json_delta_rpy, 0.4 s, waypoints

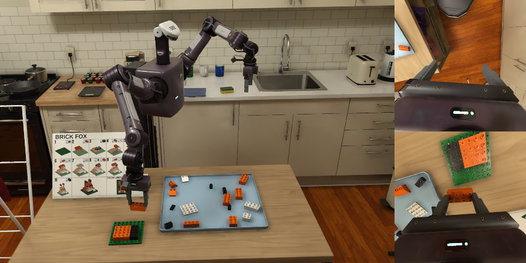R 206 -683 97, 0 0 -100, -98 -18 0, 56. L 498 118 354, 0 0 -100, 0 100 0, 110. Base. Camera 813 -1708 993, -29 85 -44, 95 31 -2

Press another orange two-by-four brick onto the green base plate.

{"right": {"position": {"x": -39.0, "y": -51.6, "z": -20.5}, "rotation": {"roll": -0.4, "pitch": 0.3, "yaw": 9.1}, "grip": 0.42}, "left": {"position": {"x": 0.0, "y": -0.1, "z": 0.1}}}
